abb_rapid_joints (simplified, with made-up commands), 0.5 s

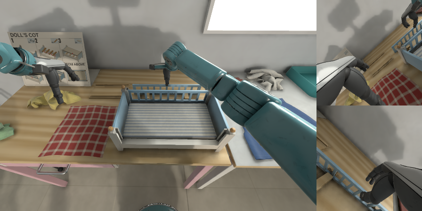R joints 84 1 -65 46 36 -68 45, 710 -46 884, -1 0 -100, 100 -1 -1, 34, tips 15 22 124, 21 71 125, 4 71 125. L joints 101 73 -80 120 68 -74 51, 511 320 1004, 1 0 -100, -100 -1 -1, 96, tips 15 12 123, 21 -106 124, 4 -107 126. Torso joints 246. Base. Head 0 49. Camera 172 0 1297, 66 0 -75, 0 -100 0
T_ROB_R: MoveAbsJ [83.8,1.2,-65.2,46.2,36.4,-67.6,44.7], v10, fine, tool0;
T_ROB_R: g_MoveTo 33.9;
T_ROB_R: Set_thumb [15.2,22.5,124.1];
T_ROB_R: Set_index [21.3,71.4,125.3];
T_ROB_R: Set_middle [3.7,71.5,124.9];
T_ROB_L: MoveAbsJ [101.3,72.7,-80.0,120.4,67.6,-74.3,50.6], v10, fine, tool0;
T_ROB_L: g_MoveTo 96.0;
T_ROB_L: Set_thumb [15.1,12.2,123.0];
T_ROB_L: Set_index [21.3,-106.0,124.1];
T_ROB_L: Set_middle [4.4,-106.6,125.6];
Set_torso [245.5];
Set_base [0.0,0.0,0.0];
Set_head [0.0,48.6];

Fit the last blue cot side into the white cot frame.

T_ROB_R: MoveAbsJ [82.4,0.8,-65.6,45.1,35.5,-65.8,45.0], v40, fine, tool0;
T_ROB_R: g_MoveTo 34.1;
T_ROB_R: Set_thumb [15.4,21.8,124.0];
T_ROB_L: Set_thumb [15.0,12.5,123.6];
T_ROB_L: Set_index [21.4,-105.8,124.2];
T_ROB_L: Set_middle [4.4,-106.4,125.7];
